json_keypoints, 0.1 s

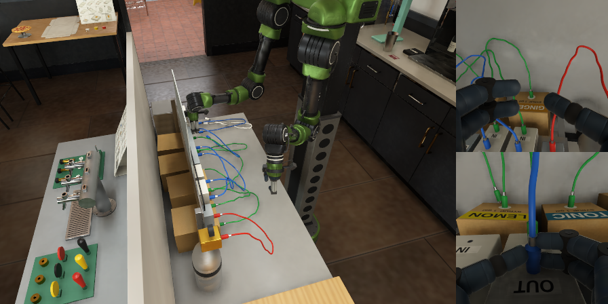R 525 -159 248, 5 1 -100, -5 100 0, 7, tips 0 -12 127, 12 11 130, -12 13 131. L 308 417 351, 0 -18 -98, 20 96 -18, 23, tips 0 20 130, 12 -19 130, -12 -19 131. Base. Camera 657 1143 1229, -18 -73 -66, -97 26 -2
{"right": {"points": [518.4, -159.3, 367.9, 525.4, -172.1, 248.0, 524.0, -144.9, 248.1], "thumb": [0.0, -11.9, 126.7], "index": [11.5, 11.5, 130.2], "middle": [-11.5, 13.3, 130.7]}, "left": {"points": [308.6, 438.7, 469.3, 312.6, 437.5, 347.5, 304.1, 396.5, 355.0], "thumb": [0.0, 20.4, 129.7], "index": [11.5, -19.2, 130.4], "middle": [-11.5, -19.2, 130.5]}, "base": [0.0, 0.0, 0.000]}

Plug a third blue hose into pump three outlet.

{"right": {"points": [520.9, -158.7, 368.3, 527.6, -171.9, 248.4, 526.1, -144.0, 248.5], "thumb": [0.0, -15.4, 127.3], "index": [11.5, 15.0, 129.3], "middle": [-11.5, 14.8, 128.7]}, "left": {"points": [310.7, 438.8, 468.6, 314.5, 437.5, 346.8, 306.1, 396.7, 354.3], "thumb": [0.0, 20.6, 129.6], "index": [11.5, -19.5, 130.4], "middle": [-11.5, -19.0, 130.4]}, "base": [0.5, 0.0, 0.000]}
